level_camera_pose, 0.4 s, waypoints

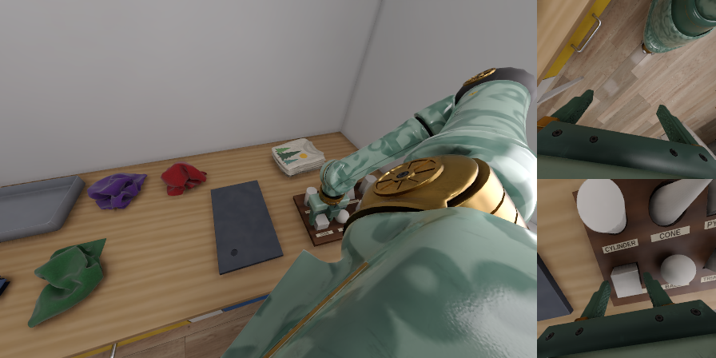R 178 547 341, -1 100 0, 97 1 24, 57. L -424 403 -214, 0 100 -1, 73 -1 -68, 110. Base. Head -49 46. Camera 597, 0 72 70, 100 0 0
R545637335499600500597501524057 L394601197500600499573499432110 B500500500 E500500

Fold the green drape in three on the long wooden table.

R539617335500600499598500520057 L394601196
